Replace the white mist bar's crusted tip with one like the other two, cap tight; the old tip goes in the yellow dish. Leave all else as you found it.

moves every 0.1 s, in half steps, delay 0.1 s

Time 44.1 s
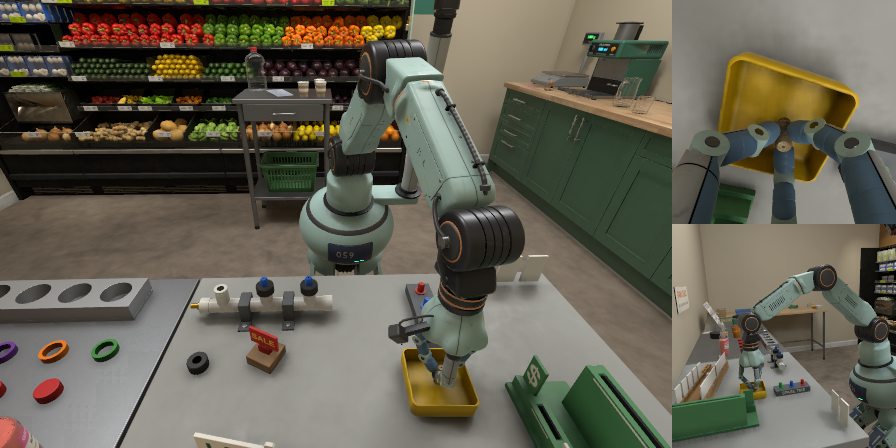C530 R542613329500600500523500597009t500487647i511506647m488507646e526513406

R500478500t500495500i504502500m496502500
R501462502t500491500i508505500m492504500
R503444513500502500500t500493500i507504500m495503500
R505434529500504500500t500496500i504503500
R508450559500510500500
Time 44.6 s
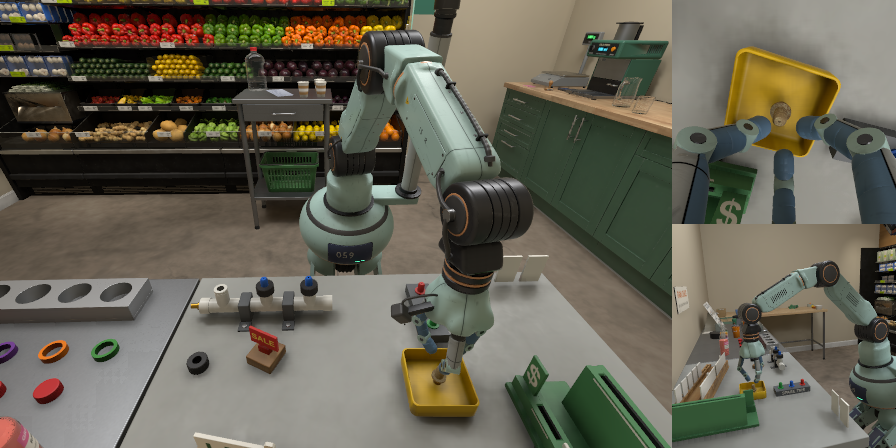C530 R542603331500600499524501597026t500478647i518511646m482511646e525510410

R514476586502516499500
R515492597502518499500
R515498597501518502500
R516502594501518502500
R514508583502516499500
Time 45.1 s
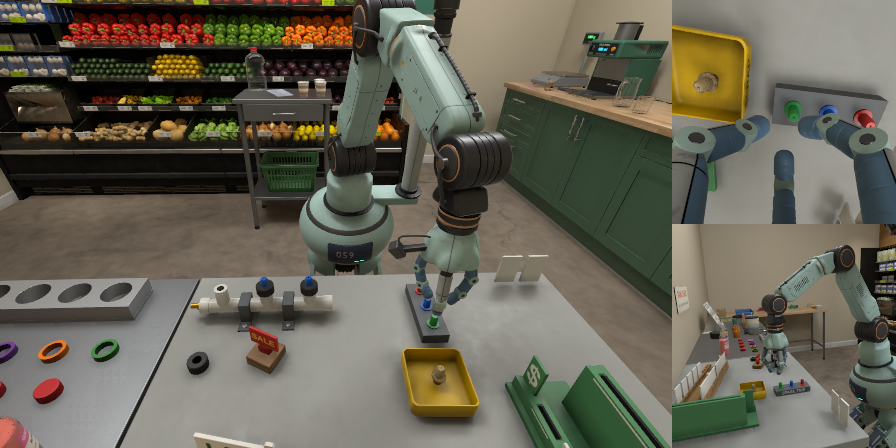C530 R546598355499600499539501592027t500478647i519511646m481511646e524495427

R510516561502514499500
R506522536502510499500
R504516518
hold
hold
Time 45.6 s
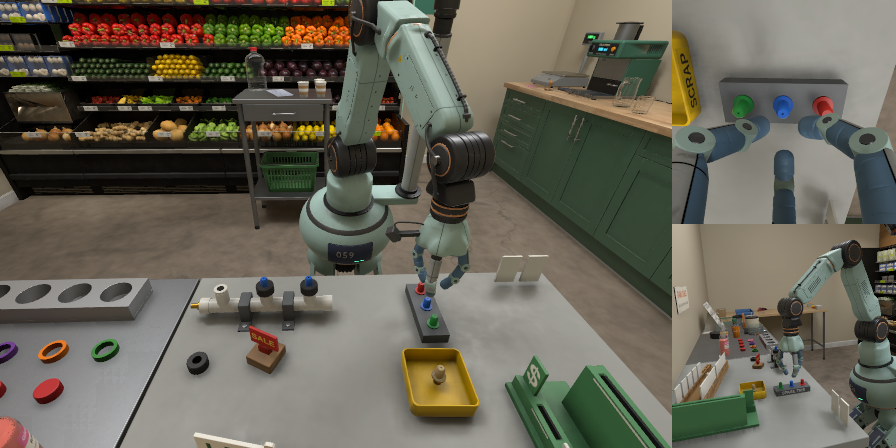C530 R548601367500600500547500588027t500478647i519511646m481511646e523491436

hold
R498508497
R495518497
R493526498
R496530498
R497532500
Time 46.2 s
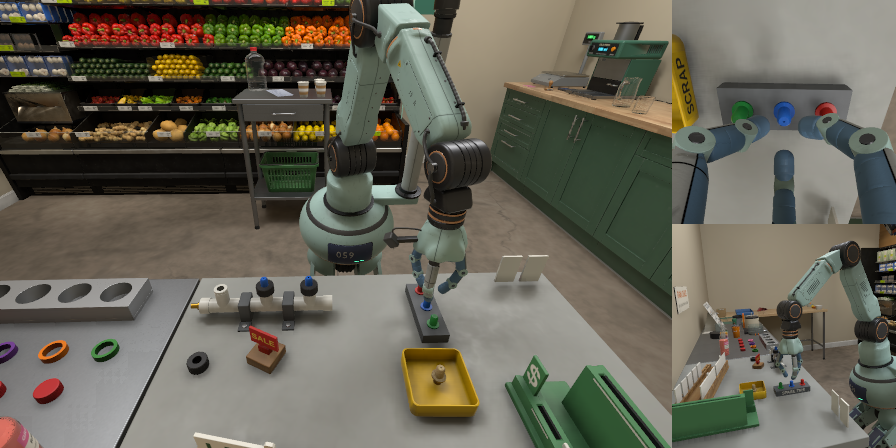C530 R547606367500600500547500588027t500478647i519511646m481511646e523492433

R500532500
R500526500
R500516500
R498508501
hold
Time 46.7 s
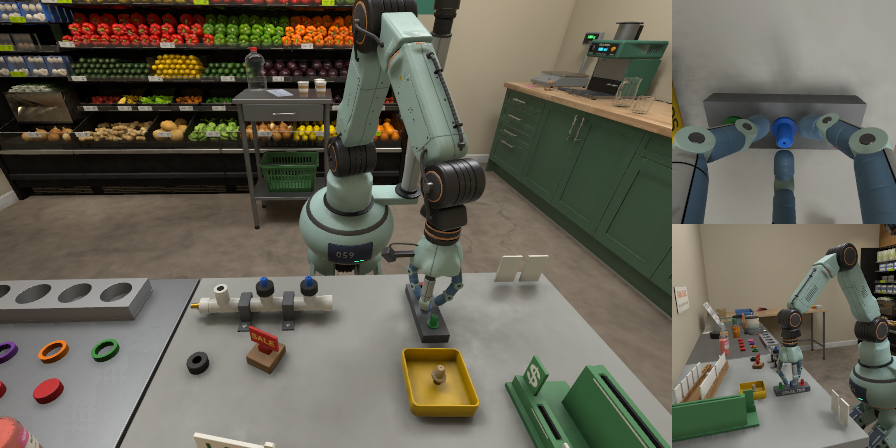C530 R547612367500600500547500588027t500478647i519511646m481511646e524494430

R500500500
hold
Rt500505500i496497500m503498500
hold
Rt500505500i496497500
Rt500505500i496497500m503498500
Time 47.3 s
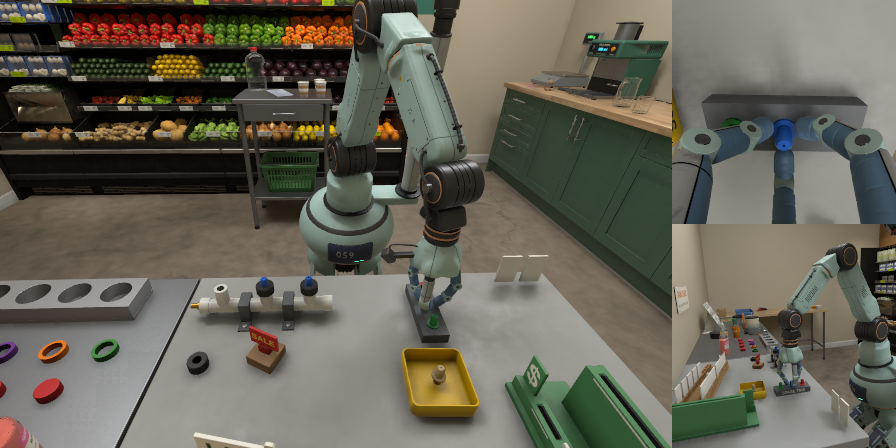C530 R547612367500600500547500588020t500482647i516509647m484510646e524494430

Rt500505500i496498500m503498500
Rt500505500i496498500m503498501
Rt500505500i495498500m504498500
Rt500501500i499500500m504498500
Rt500502499i498499499m501499499
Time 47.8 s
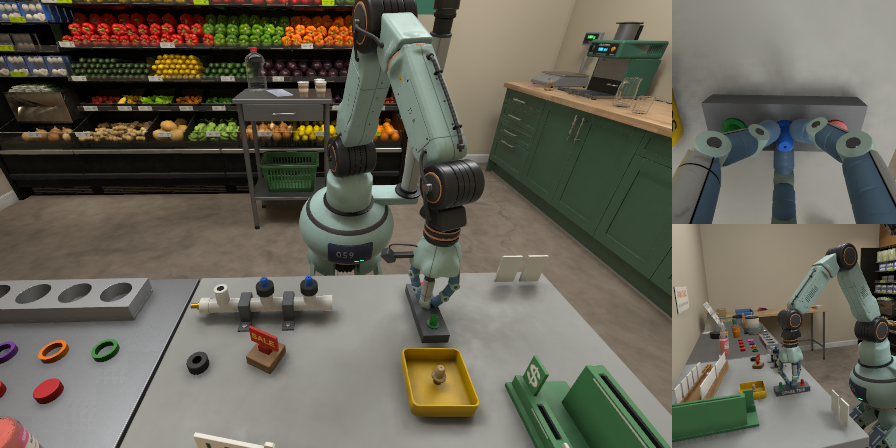C530 R547612367500600500547500588011t500488647i512507647m487507647e524494430

Rt500506496i492495495m507496496
Rt500510495i487492492m512493493
hold
hold
R500492500
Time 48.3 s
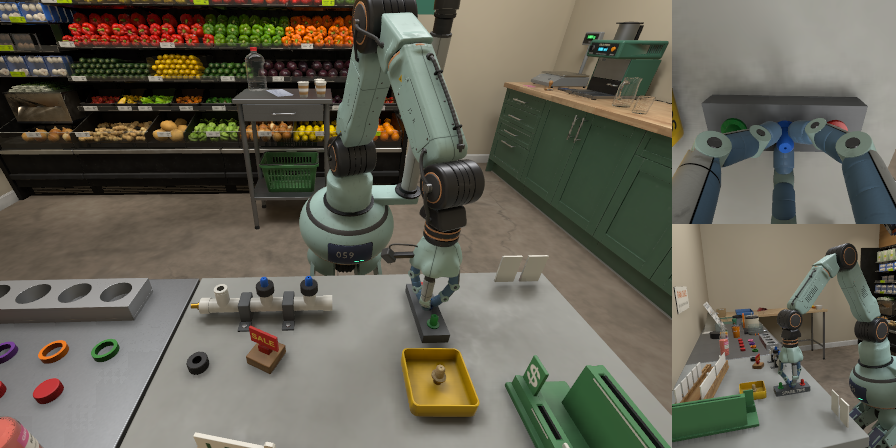C530 R547612367500600500547500588009t500489646i511506646m488507646e524494430

R500480500
R500464500
R500450500
R500428500
R497412500
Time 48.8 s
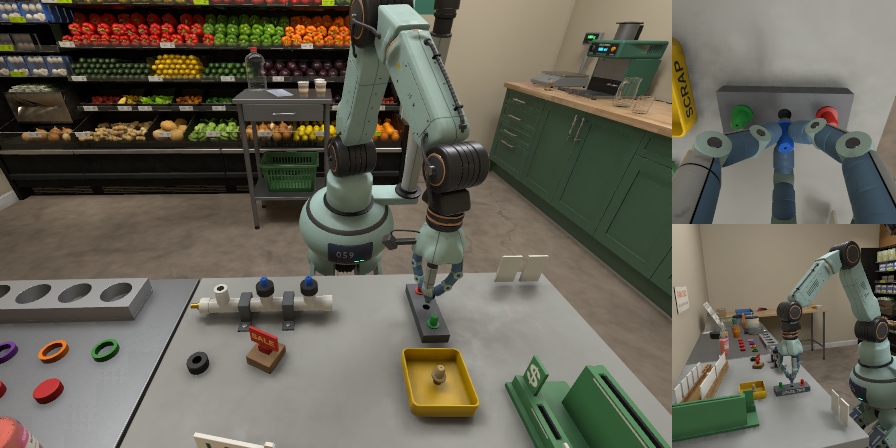C530 R547601367500600500547500588009t500489646i511506646m488507646e522491436

R480408500501502502500t500509495i488492493m512494493
R460414501501504502500t500511495i486491492m514493492
R433438499500508500500t500512494i485491491m515492491
R410464499500512500500i484490490m516491491
R399486500501514502500t500510495i486492492m513493493
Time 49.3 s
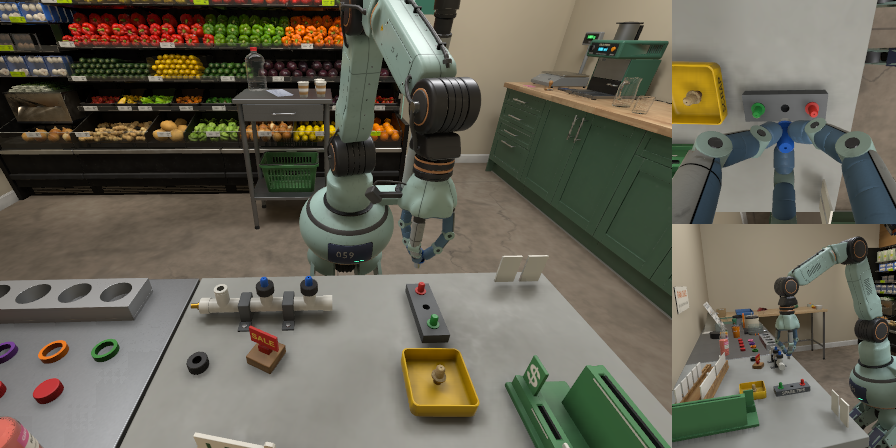C530 R535582367500600499551500586008t500489646i511506646m488507646e518487445

R396498500501514502500t500509496i488492493m512494494
R393500500500514500500t500510495i486492492m514493493
R394500501500516500500t500512494i485491491m515492491
R394502501500516503500t500512493i484490490m516491490
R396502500500516503500
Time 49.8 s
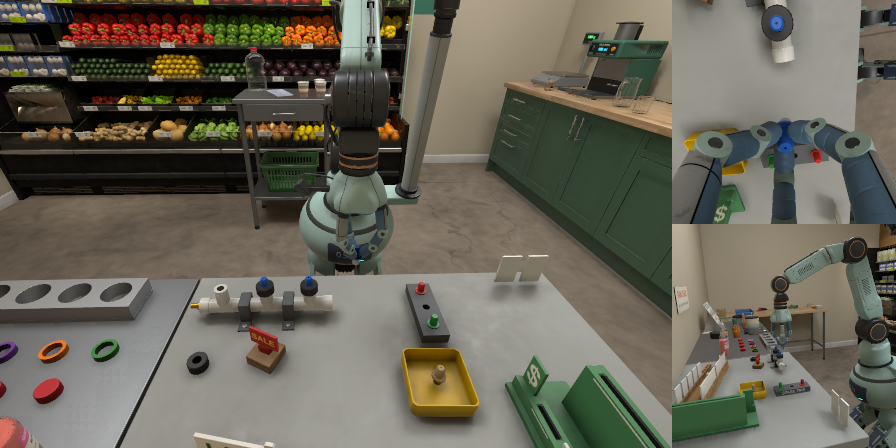C530 R507581367501600500563499578008t500489646i511506646m488507646e514486447

R395500499501516502500
R396500500501516502500
R394502501500514503500
R396500500500514503500
R398500499500512503500
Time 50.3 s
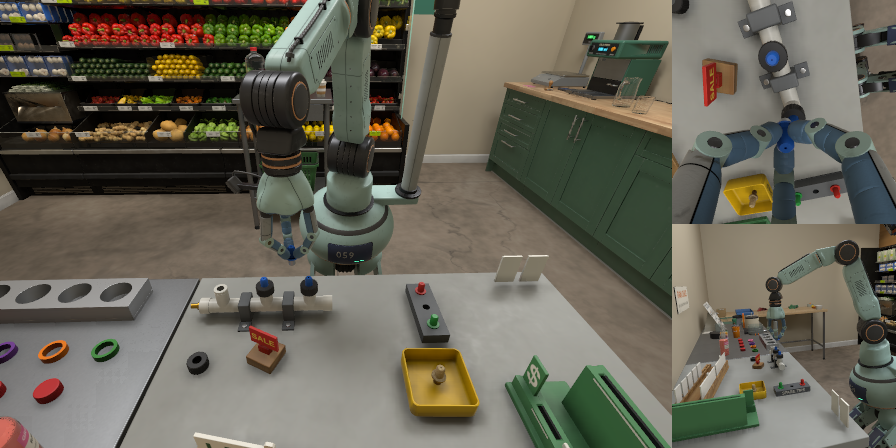C530 R478581367501600500573500568008t500490646i511506646m488507646e509487443

R396502500501510502500
R394506501501508502500
R402512501
R424532501
R452552500
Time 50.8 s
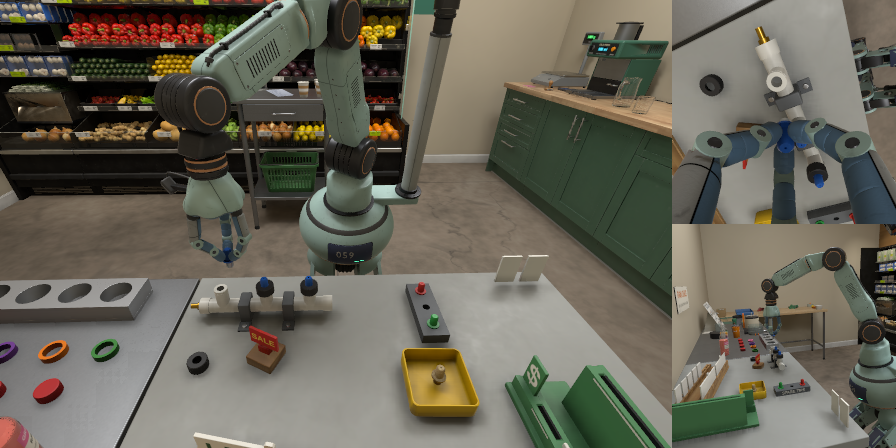C530 R450583367501600500578499563008t500490646i511506646m488507646e499492435

R479550499t500510495i486492491m513493492
R493536501t500509496i487493493m512494494
R500516500t500508496i488494493m511494494
hold
hold
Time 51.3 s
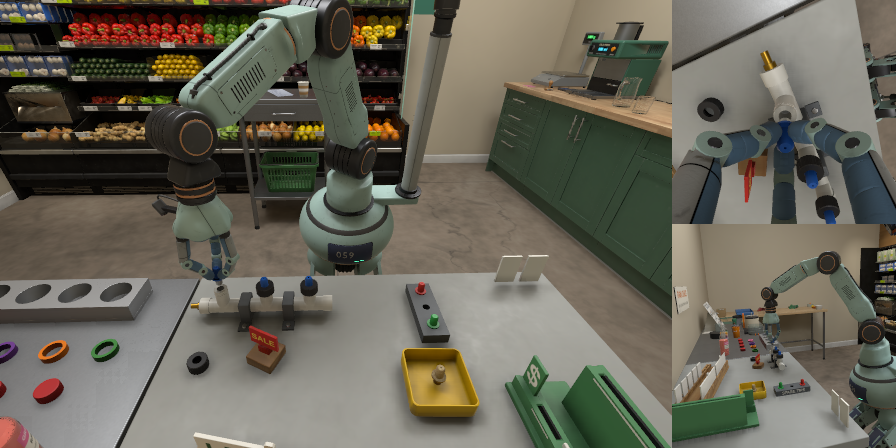C530 R446592367500600500578500563008t500489646i511506646m488507646e494495430

hold
R500502500
R500506500
R498510501
R498510501
R500508500
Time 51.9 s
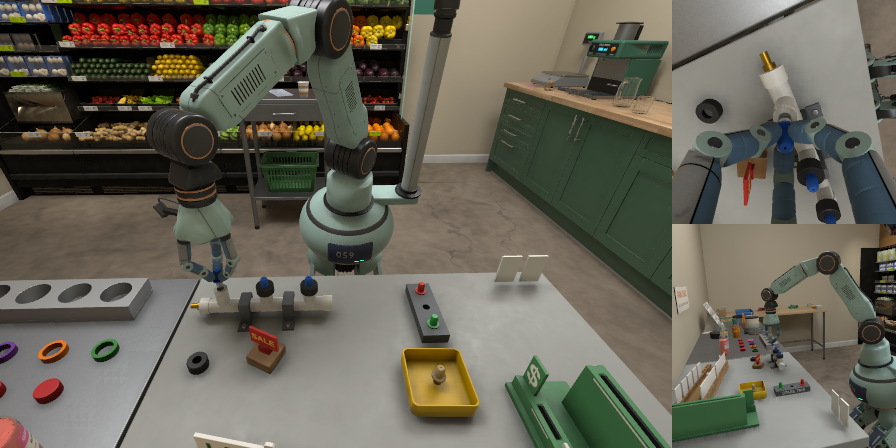C530 R446594367500600500578500563008t500489646i511506646m488507646e494496430

R500508500
R500510500
R500510500
R500510500
R500510500
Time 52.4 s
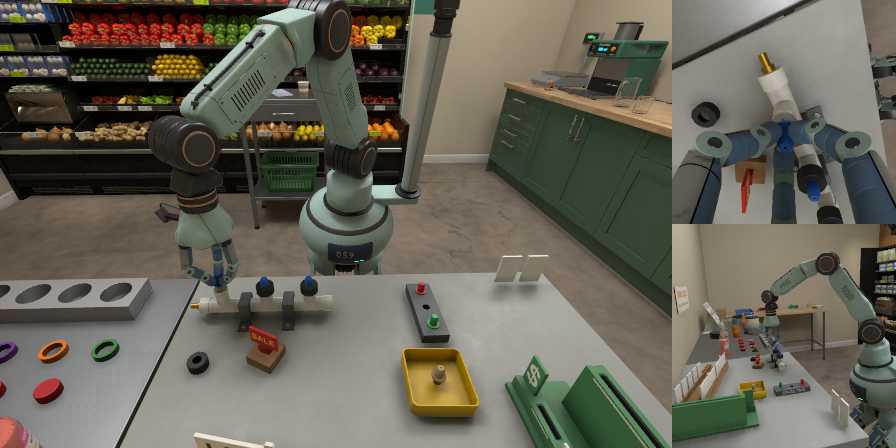C530 R446596367500600500578500563008t500489646i511506646m488507646e493496429

R500510500
R500510500
R500512500
R500512500
R500508500
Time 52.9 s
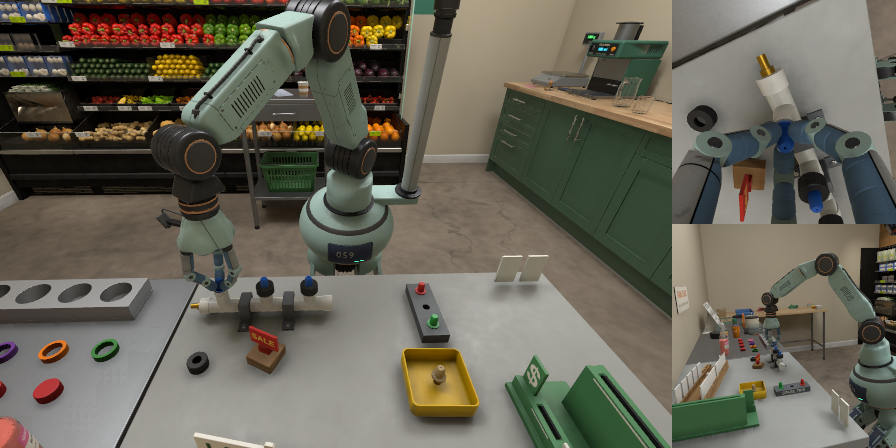C530 R446599367500600500578500563008t500489646i511506646m488507646e493497428

R500500500t500509496i487492493m513494493
hold
Rt500510495
Rm513493493
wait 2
R500500500t500506497i491495495m509496496
R500498500t500501499i498499499m502499499
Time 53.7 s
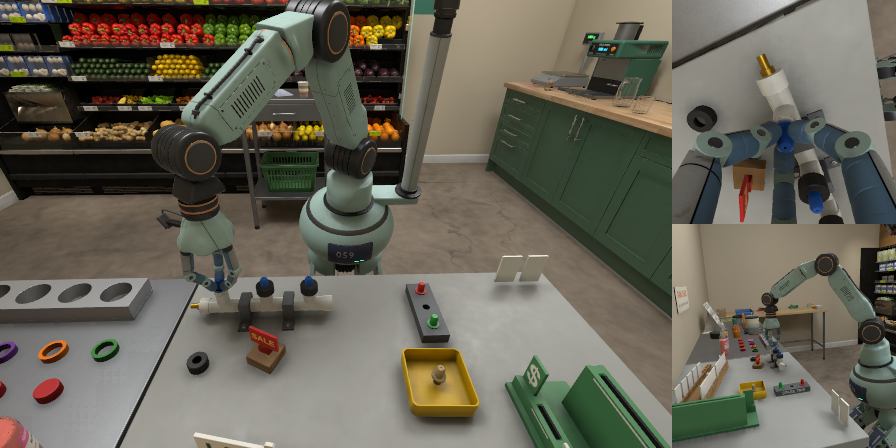C530 R446599367500600500578500563008t500489646i511506647m488507646e493497428

R500496500t500498500i501501500m499501500
R500492500t500497500i503502500m497502500
R500478500t500493500i505503500m495503500
R500460497t500481500i516509500m483510500
R497444480t500484500i514508500m487507500
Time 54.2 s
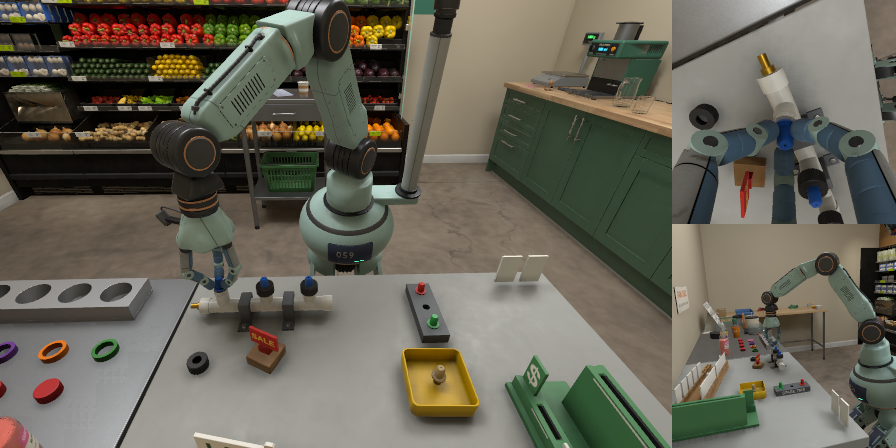C530 R446596367500600500578500563019t500483647i515509647m484509646e494496430

R494440457500498500500i510506500m491505500
R490462426500496500500
R486488404500494500500
R485518400500492500500
R487540411499492498500
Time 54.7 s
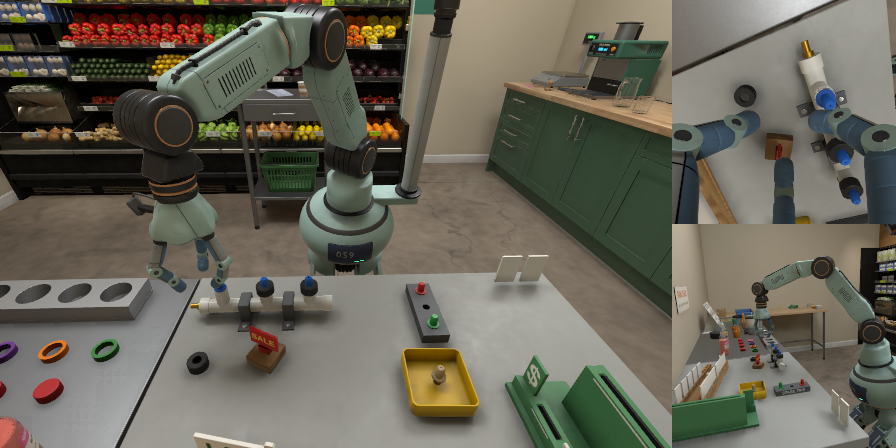C530 R443586352500600500576500565046t500469647i527516647m473516647e490502422

R491566443497494500500
R497582477498494501500
R501572494
R500554500
R498530501
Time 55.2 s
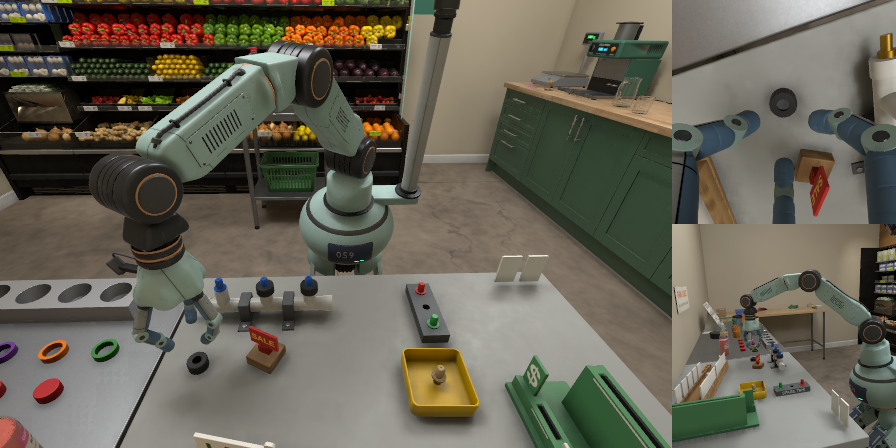C530 R442603339500600500572500569046t500469647i527516647m473516647e484516410

hold
hold
hold
R500510500
R500522500
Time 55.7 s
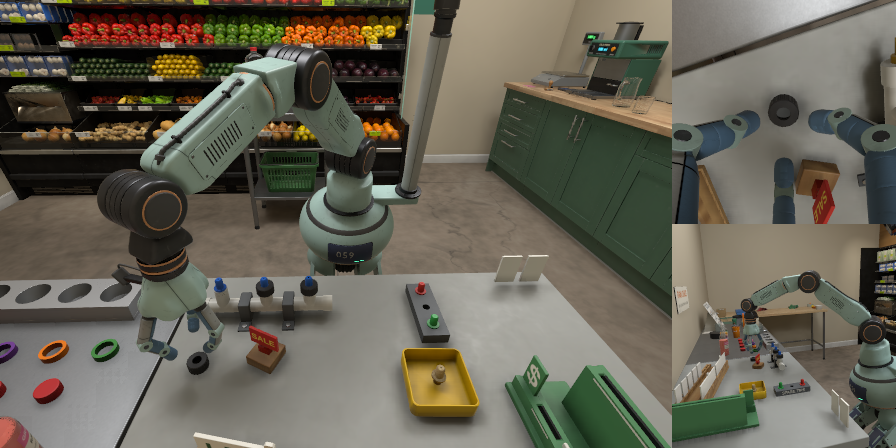C530 R441606339500600500572500569046t500469647i527516647m473516647e484516410

R499530498
R499534498
R500536500
R501534502
R500524500
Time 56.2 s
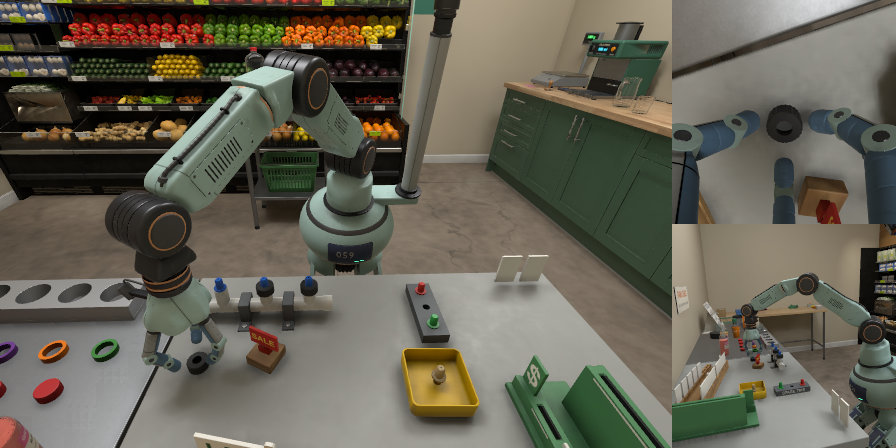C530 R441615339500600500572500569046t500469647i527516647m473516647e483519407

R500516500
hold
R500504500
hold
hold
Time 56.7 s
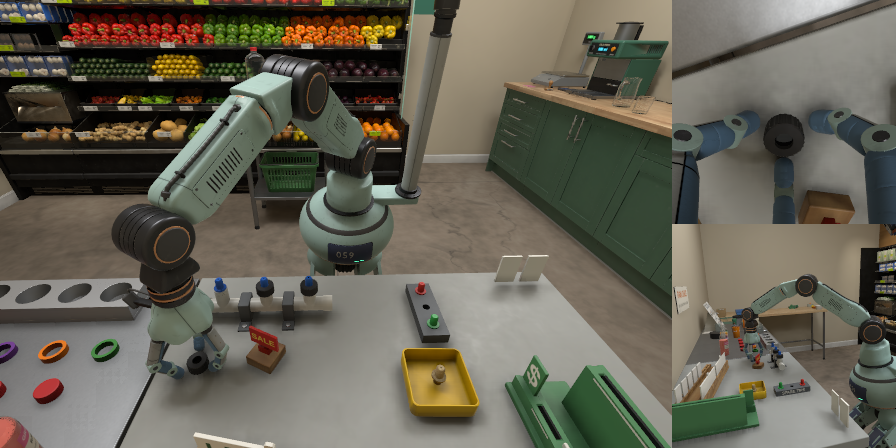C530 R441618339500600500572500569046t500469647i527516647m473516647e482520407

Rt500505500i495497500m504498500
hold
Rt500505500i495497500m504497500
Rt500505500i495497500m504497500
Rt500505500i495497500m504497500
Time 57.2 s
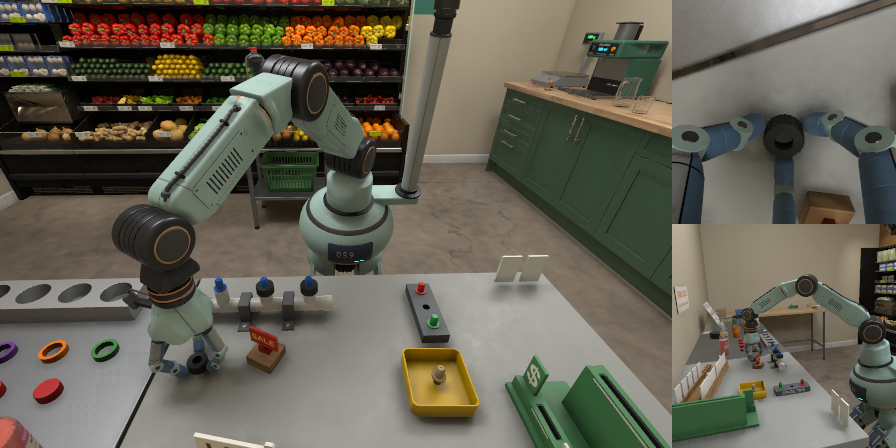C530 R441618339500600500572500569036t500475647i522513647m477513647e482520407

Rt500505500i495497500m505498500
Rt500501500i499499500m501500500
Rt500507497i490494495m510495496
R500500500t500514493i481489489m518489490
Rt500519490i475486484m524486485
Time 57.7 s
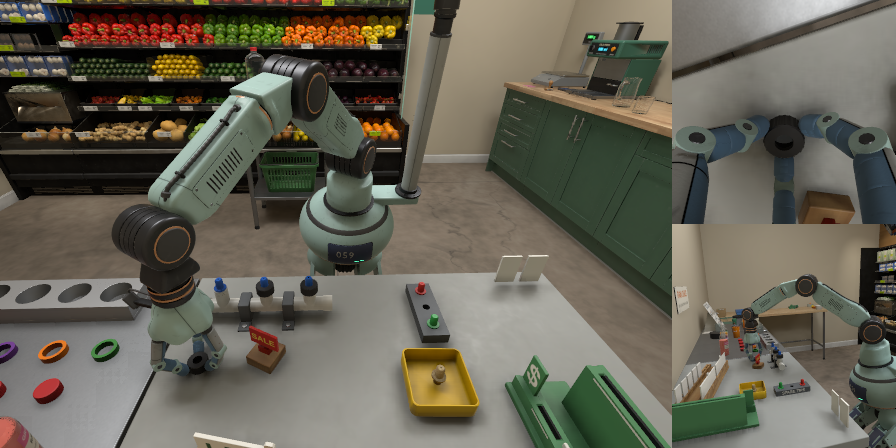C530 R441618339500600500572500569029t500478646i519511647m480512647e482520407

R500496500i476487485
R500480500m523486487
R500460500
R500436500
R500416500
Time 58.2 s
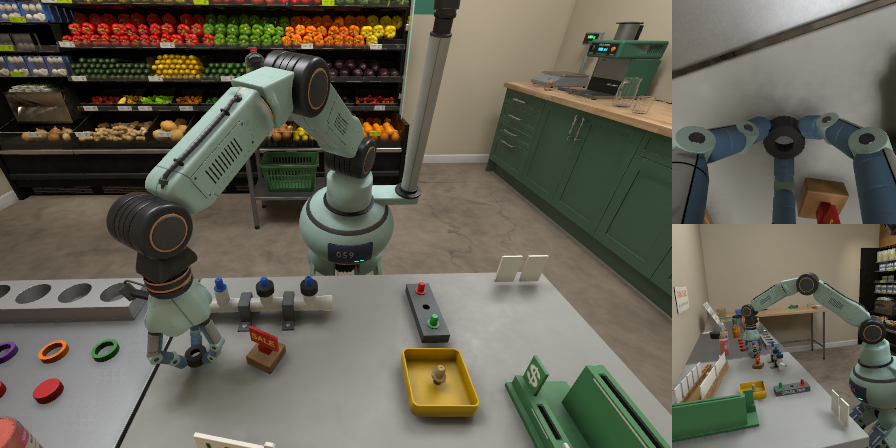C530 R441610339500600500572500569027t500479646i518511646m481511646e484517409

R500404503500502500500
R502400509
R506416533500504500500
R510434561
R514462586502504499500
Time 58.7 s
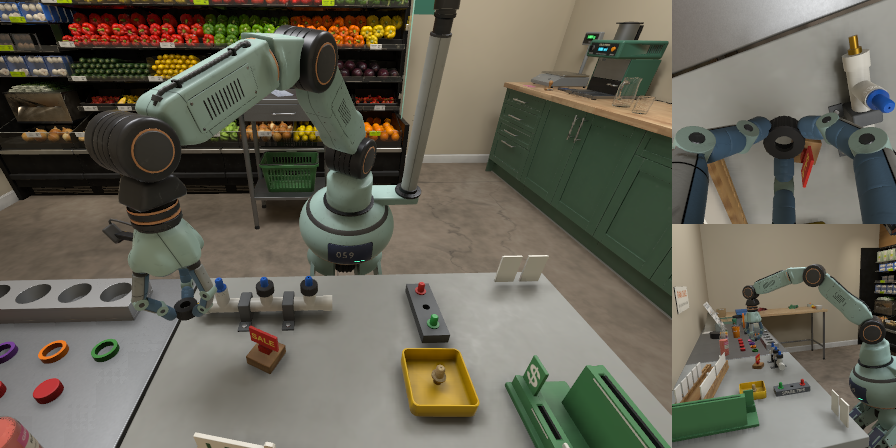C530 R442588344499600499574501567027t500479646i518511646m480511646e487509415

R515490597502504499500
R515516587502504499500
R511536573500504500500
R508546542
R502548516
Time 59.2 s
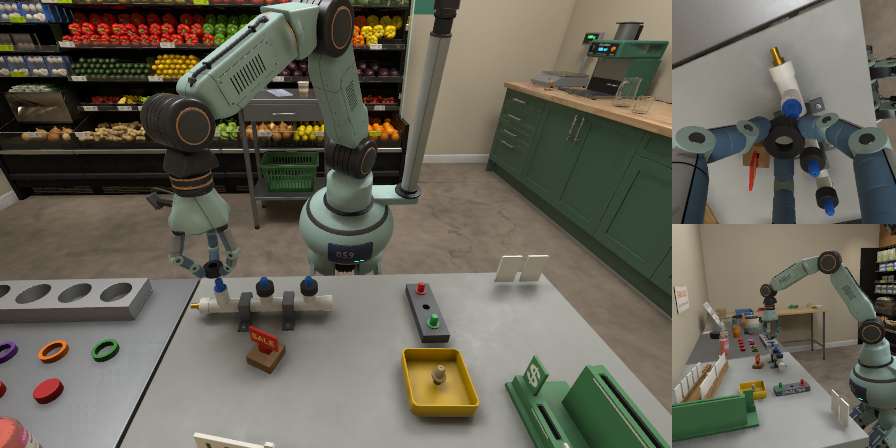C530 R446591367500600499576501565027t500479646i518511646m480511646e495495431

R500540500
R499528498
hold
R501504502
hold
